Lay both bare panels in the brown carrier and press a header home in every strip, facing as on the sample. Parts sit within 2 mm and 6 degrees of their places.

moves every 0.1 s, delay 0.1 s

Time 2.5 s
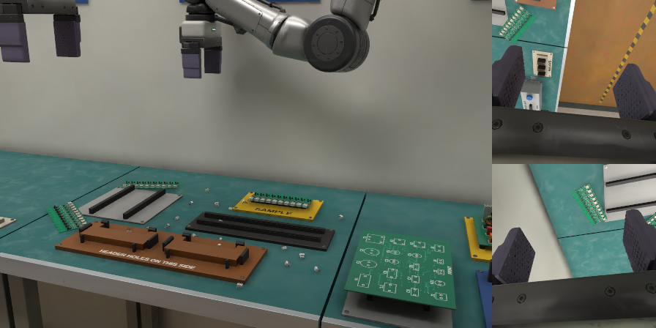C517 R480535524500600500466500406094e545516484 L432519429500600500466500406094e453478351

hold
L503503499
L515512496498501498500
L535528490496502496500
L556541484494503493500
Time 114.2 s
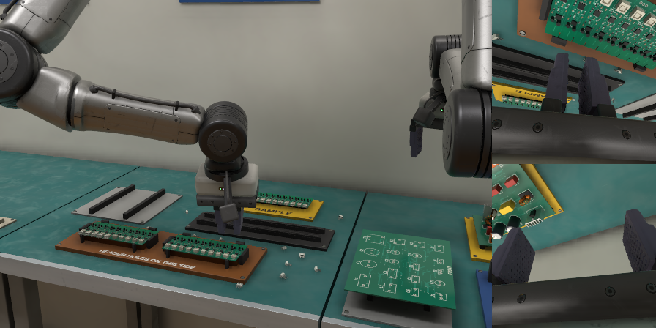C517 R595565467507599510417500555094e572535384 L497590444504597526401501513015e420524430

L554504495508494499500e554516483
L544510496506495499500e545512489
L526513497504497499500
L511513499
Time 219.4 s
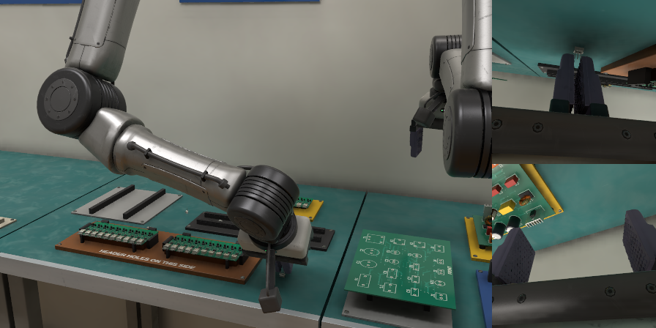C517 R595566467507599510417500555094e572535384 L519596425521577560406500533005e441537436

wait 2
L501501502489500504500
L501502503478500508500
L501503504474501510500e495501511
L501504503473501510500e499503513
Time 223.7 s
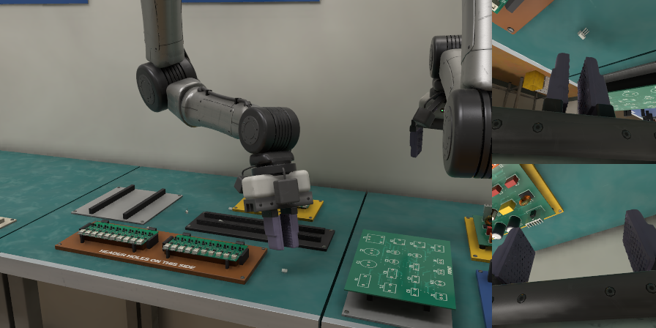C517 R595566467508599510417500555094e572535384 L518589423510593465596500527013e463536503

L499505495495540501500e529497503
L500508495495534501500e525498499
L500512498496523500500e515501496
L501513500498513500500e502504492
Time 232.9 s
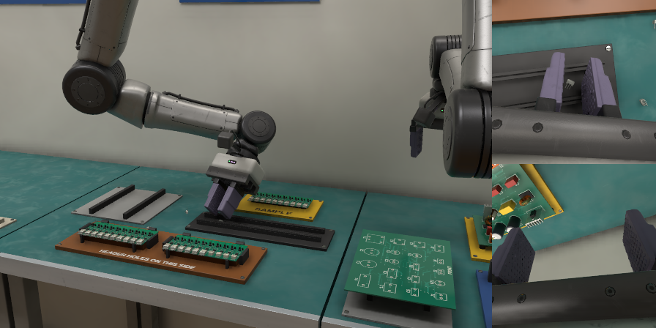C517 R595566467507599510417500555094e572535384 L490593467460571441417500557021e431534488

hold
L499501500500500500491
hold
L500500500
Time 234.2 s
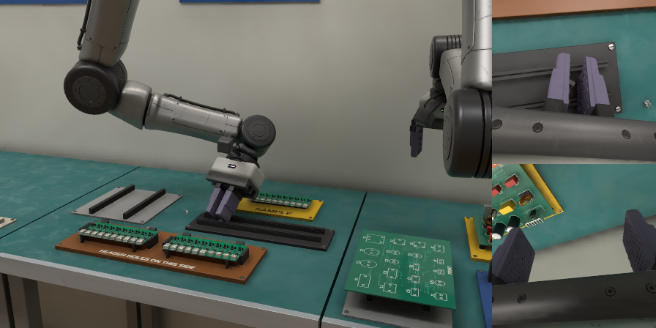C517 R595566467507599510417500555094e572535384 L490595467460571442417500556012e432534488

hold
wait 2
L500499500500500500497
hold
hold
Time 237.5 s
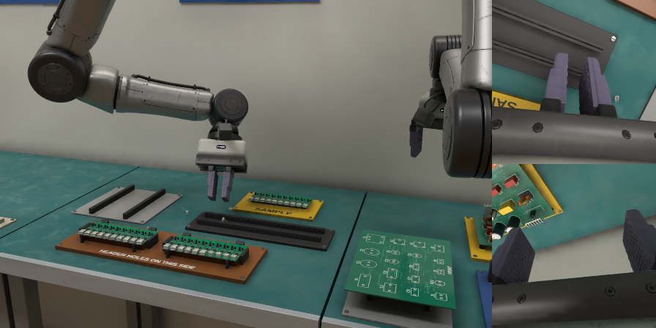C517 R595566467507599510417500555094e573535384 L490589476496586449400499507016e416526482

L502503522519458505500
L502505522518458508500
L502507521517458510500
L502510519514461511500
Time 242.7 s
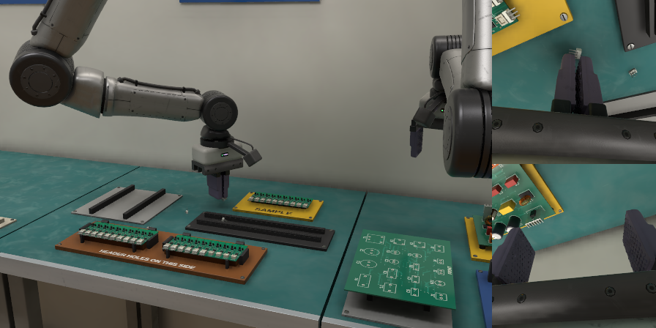C517 R595566467507599510417500555094e572535384 L488595497500600501415501447004e414527470

L493504508499532500500
L495506506500526500500
L496507504500518501500
L498507502500511501500
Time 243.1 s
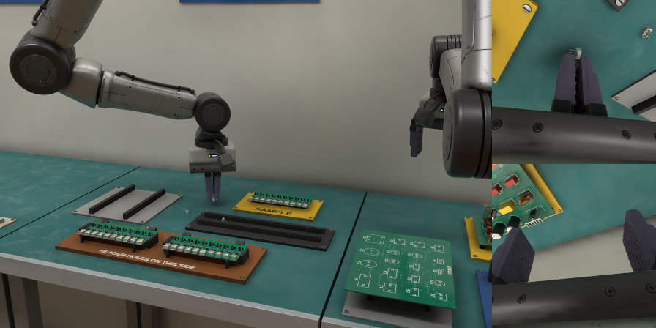C517 R595566467507599510417500555094e573535384 L486597500500600500401501489004e411523481

L499507501500505500500
L500505501
L500503500
L500502500
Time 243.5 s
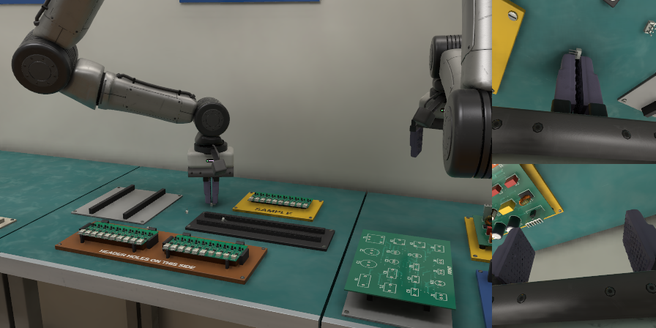C517 R595566467507599510417500555094e573535384 L485599500500600500400500496004e411523482

hold
L500501500500500500515
hold
hold
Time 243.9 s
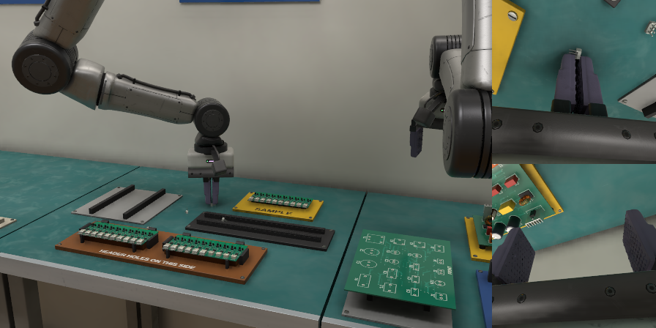C517 R595566467507599510417500555094e572535384 L485599500500600500400500496004e411523482

hold
hold
hold
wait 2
L500496500
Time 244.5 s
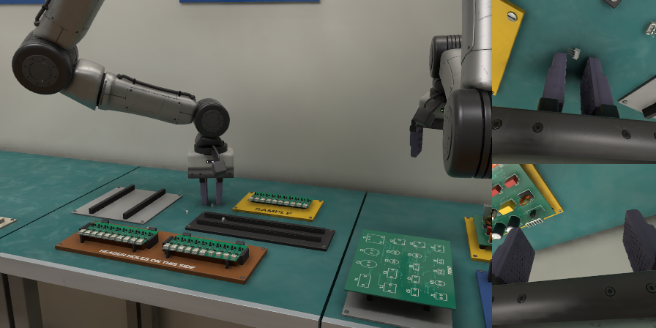C517 R595566467507599510417500555094e572535384 L485600500500600500400500496019e411523482

L500491499500498500497
L499485499502491500500
L499481498505482501500
L498483496509470503500e500504480
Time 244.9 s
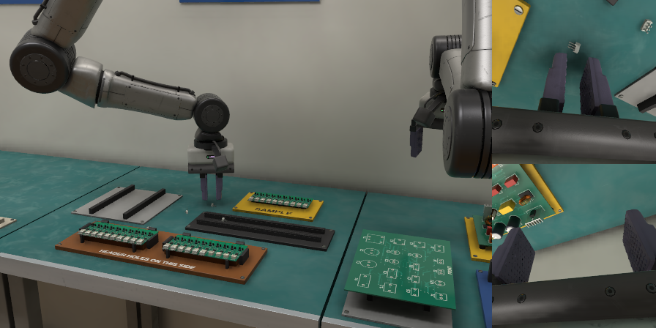C517 R595566467507599510417500555094e572535384 L485596500500600501401500490016e410522481

L498488495511460504500
L498493495512455506500
L497496495511454509500
L498498495509453511500e531521466
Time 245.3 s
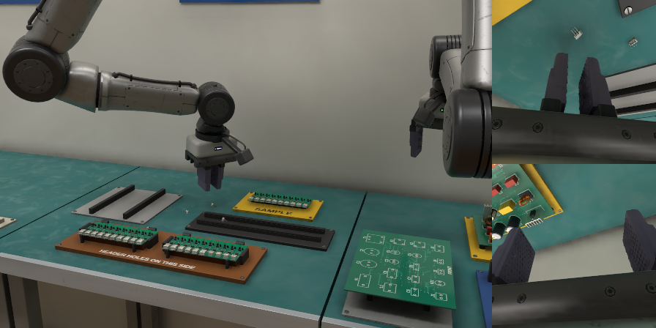C517 R595566467507599510417500555094e573535384 L484590498490599514420500439016e413526469

L498500495507454511500e535520471
L497504495505457512500e537519474
L497508495503462511500e535516480
L499511496501474508500
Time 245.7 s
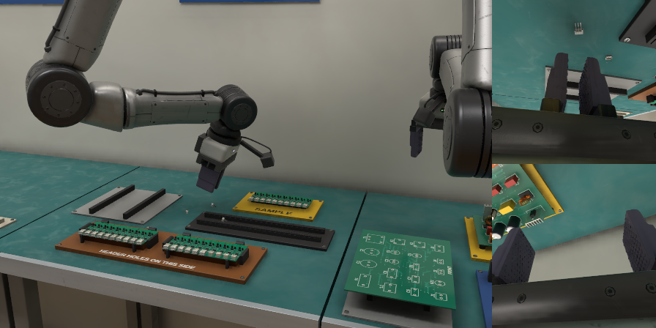C517 R595566467507599510417500555094e572535384 L483590496465593508477500403016e427535456

L500513498500485505500
L500511500
L500507500
L500503500
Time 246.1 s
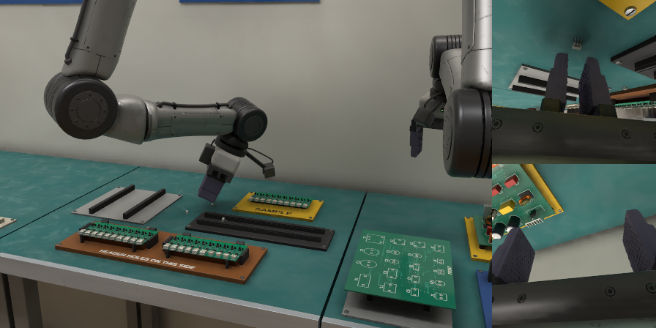C517 R595566467507599510417500555094e572535384 L482595495456590498504500400016e435538452

L500501500
hold
hold
L500503501
L500505501501500500500
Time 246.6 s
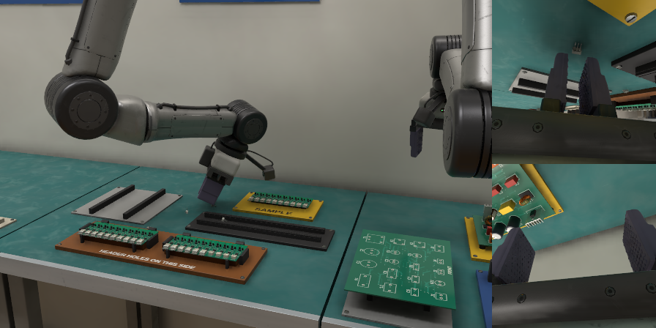C517 R595566467507599510417500555094e572535384 L482596495456590498503500400016e435538452

L500505501
L500503500
hold
L500500500500500499500
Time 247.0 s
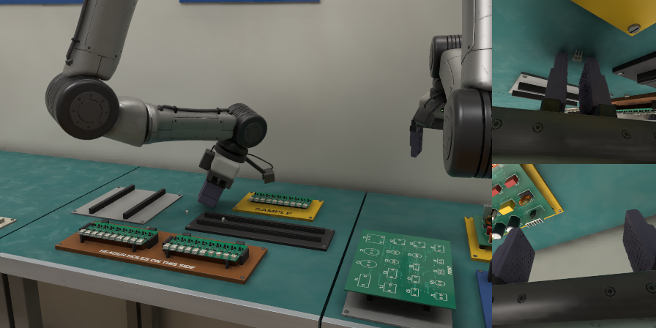C517 R595566467507599510417500555094e572535384 L482598495456590499503500400016e436538452

L500500500500500499497
hold
hold
hold
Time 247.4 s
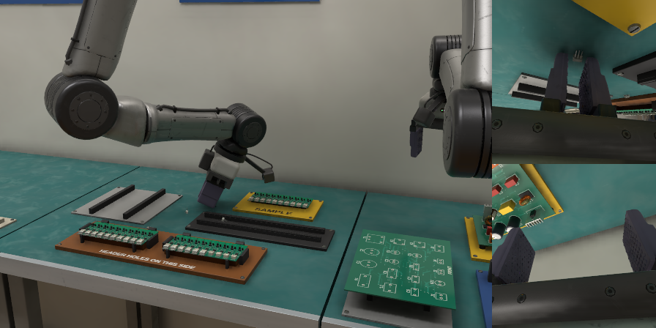C517 R595566467507599510417500555094e572535384 L482598495457590499503500400016e436538452

L500500500500500500497
hold
L500500500500500500497
hold
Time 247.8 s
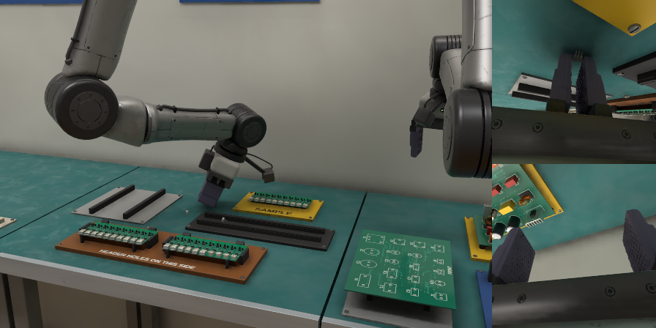C517 R595566467507599510417500555094e572535384 L482598495457590499503500400009e436538452

hold
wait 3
L500497500
L500493499
L500487496500503500500
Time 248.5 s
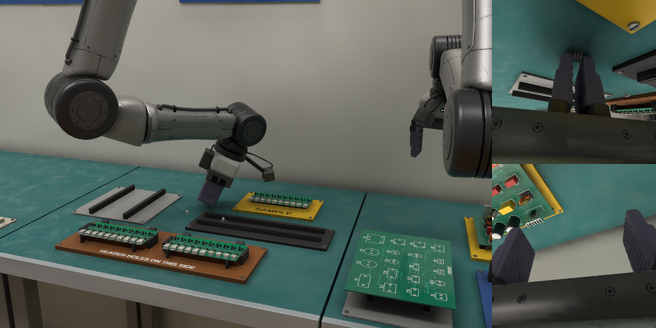C517 R595566467507599510417500555094e572535384 L482597495457590499503501400007e435538452

L501483491500507499500
L503483478499519496500e476489497
L504485464498532493500e465483497
L504491454497541491500e461480498
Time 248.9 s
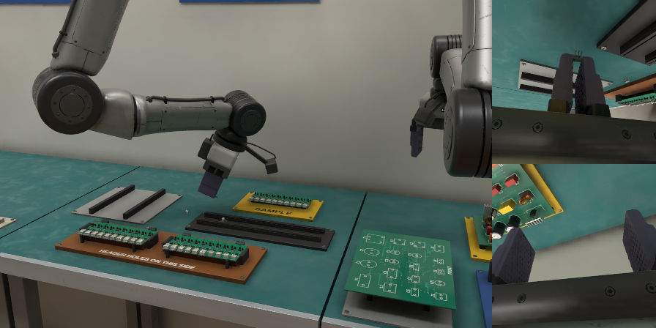C517 R595565467507599510417500555094e572535384 L484590489462592507482500402007e430536451

L506498450495544491500e465480501
L507501449494545491500e471482505
L507502448492545492500e477485508
L506502448491545494500e484490510
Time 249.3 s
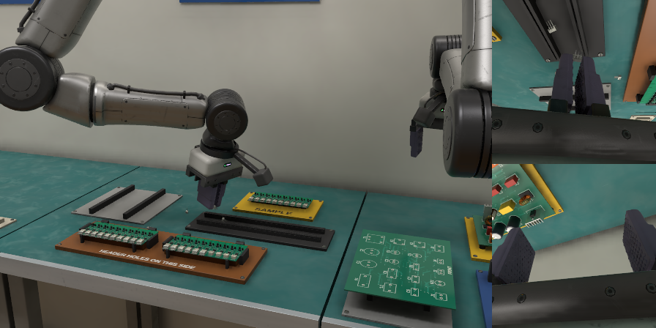C517 R595566467507599510417500555094e573535384 L486589467484597518426500433007e415527451

L507502449490545495500e491494511
L507502449489545497500e498499510
L506503451490544499500e504504509
L506505459491537500500
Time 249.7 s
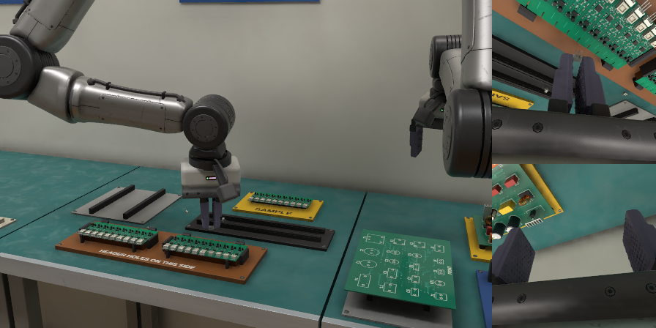C517 R595566467507599510417500555094e573535384 L489589444499600509400500495007e411525455

L505506469493528501500
L503507481496518501500
L502508490498509501500
L501507497499503500500
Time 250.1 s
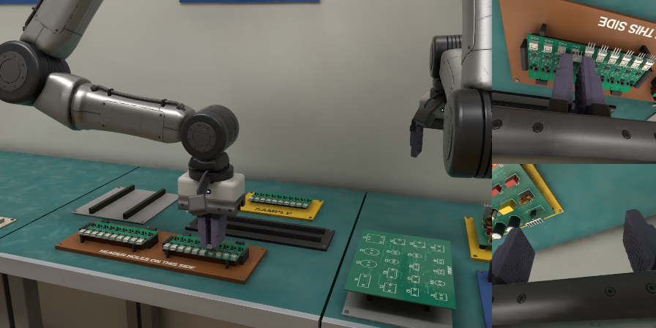C517 R595566467507599510417500555094e573535384 L490592433500600501405500531007e414527456

L501505500
hold
L500501500
hold
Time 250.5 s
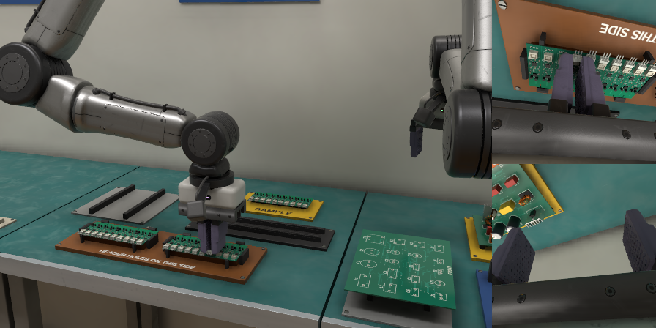C517 R595566467507599510417500555094e572535384 L491594432500600500405500533007e415528456

hold
hold
L499501500
hold
L500500500500500500505
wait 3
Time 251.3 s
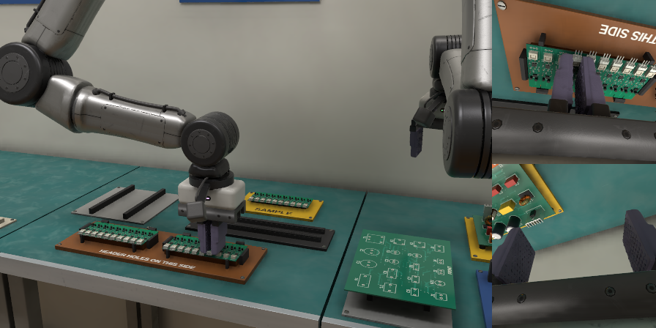C517 R595566467507599510417500555094e572535384 L490594432500600500405500532007e415528456

hold
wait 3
L500499500
L499498500
L496498501500501501500
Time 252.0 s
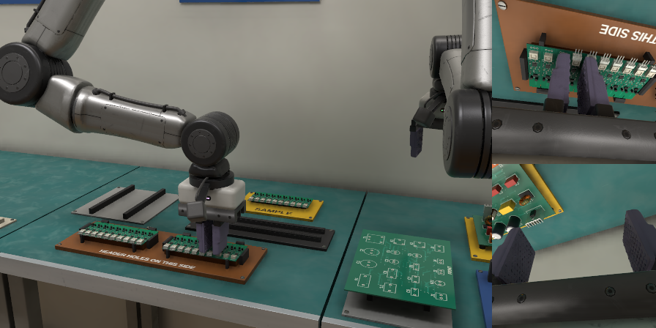C517 R595566467507599510417500555094e572535384 L491594432500600500405500532012e415528456

L493499502499502501500
L494501502
L497504501
L500507500
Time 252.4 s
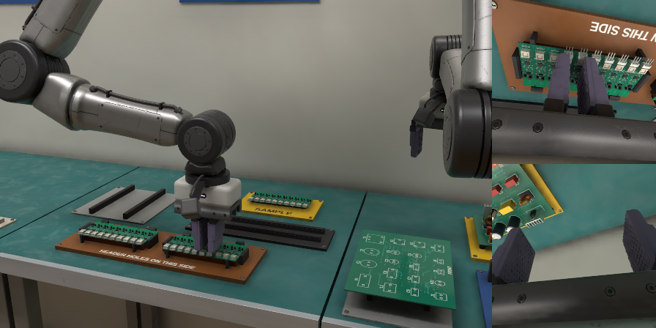C517 R595566467507599510417500555094e572535384 L488594433500600500406500534012e413527457

L501508500
L501509500
hold
hold
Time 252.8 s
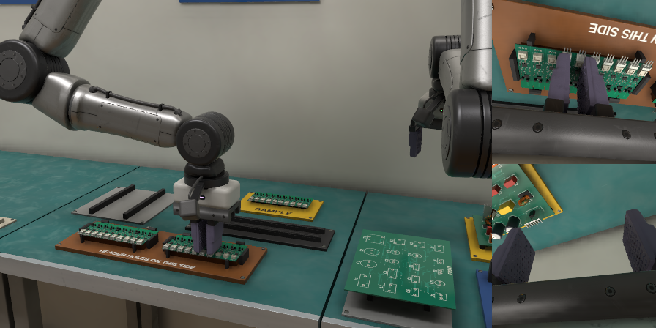C517 R594566467507599510417500555094e572535384 L488594433500600499406500534012e414527457

L500507500
L500501500501502500500e500500504
L499494501501505500510e499499507
L496491505500512500500
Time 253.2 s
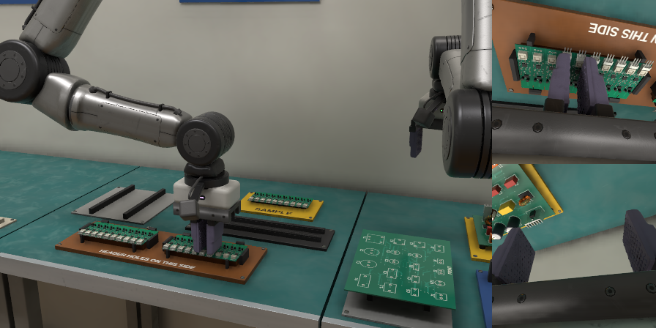C517 R595566467507599510417500555094e572535384 L488594433500600499406500535012e413527458

L493492509500520500500
L489496514500532500500
L486498518500542500500e495495538
L485499520500547500500e497493542
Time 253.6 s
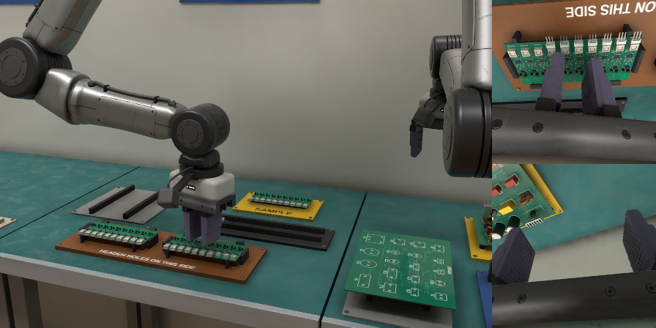C517 R595566467507599510417500555094e572535384 L486591435500600500417500556022e412526466

L484499520500549500500e498491541
L484500519500549500500e498489539
L484500519500548500500e499488537
L485500520500548500500
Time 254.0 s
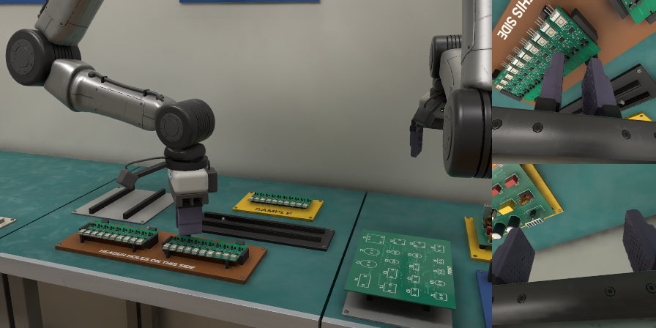C517 R595566467507599510417500555094e572535384 L478591445500600500482500598022e410522484

L484500520500549500500
L484500520500549500500
L484500519500549501500e503484533
L485501520500548501500e504484533
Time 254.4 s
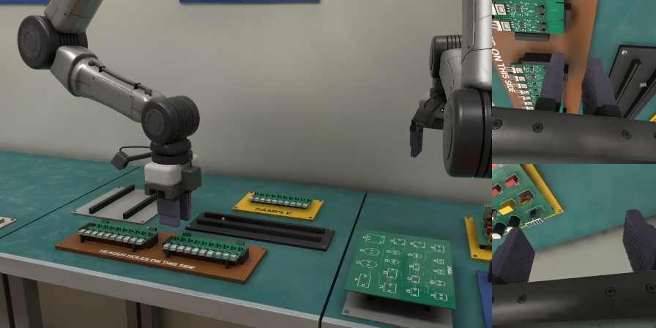C517 R595566467507599510417500555094e573535384 L472591452500600500544499590022e409515498

L485501520500548500500e497482523
L484501519499549500500e490481512
L483501518499548501500e487481505
L486505518500545500500e490485505
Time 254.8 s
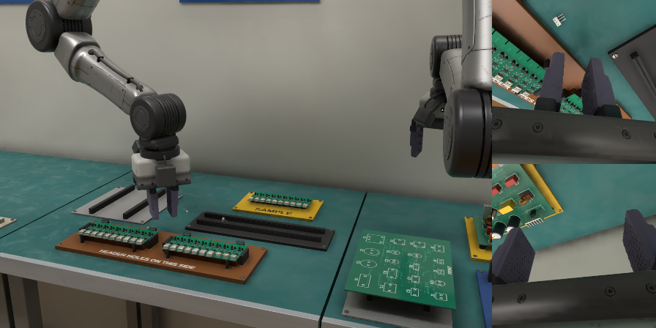C517 R595565467507599510417500555094e573535384 L466591461500600500593500537022e408508508

L488509516500540500500e493489503
L491513512500528500500e497496501
L495514506500515500500
L498511502500507500500
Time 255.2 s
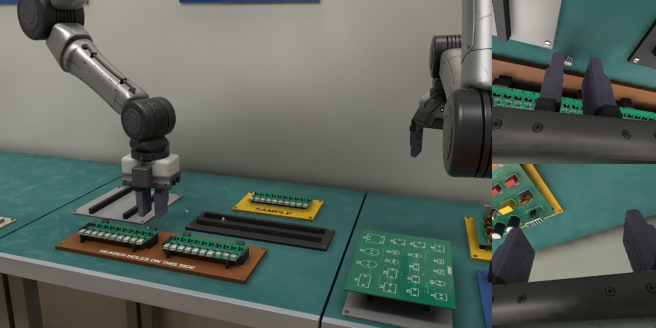C517 R595566467507599510417500555094e573535384 L459595469500600500596500472022e405503509

L500507500
L501504500
hold
L500500500
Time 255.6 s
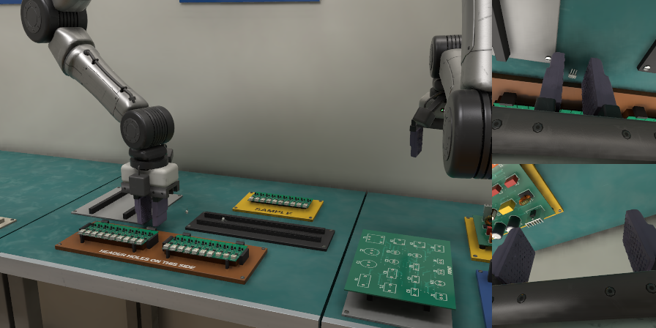C517 R595566467507599510417500555094e573535384 L459598469500600500594500466022e407504510

hold
hold
L500500500500500500491
hold
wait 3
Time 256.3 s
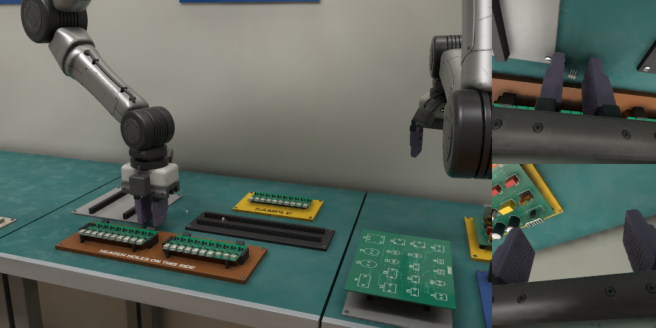C517 R595566467507599510417500555094e573535384 L459598469500600500594500466018e407504510

hold
L500501500
L500503500500500499500
L500504500
L500504500
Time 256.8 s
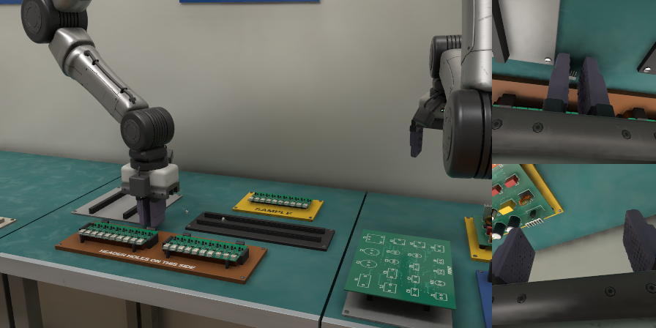C517 R595566467507599510417500555094e573535384 L459599469500600500594500466013e407504510

hold
L500501500
hold
hold
hold
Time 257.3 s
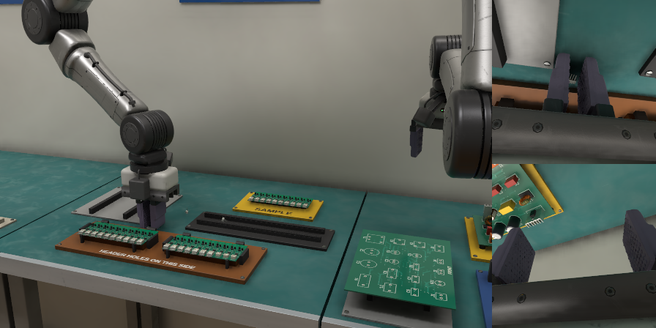C517 R595566467507599510417500555094e573535384 L459600469501600500594499466013e407505510

L500500500500501500497
hold
hold
hold
L500500500500500500497
